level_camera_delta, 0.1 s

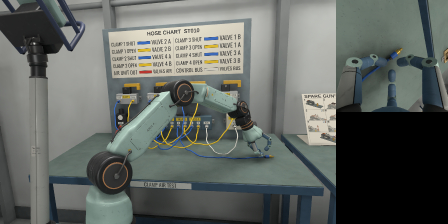R 440 432 1070, 50 87 0, 42 -24 -88, 25, tips 0 -20 132, 17 10 133, -18 10 132. Base. Camera 463, -1 19 98, 100 4 0

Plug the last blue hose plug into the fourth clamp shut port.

R502503500500500500501t500501501i500500500m500500500
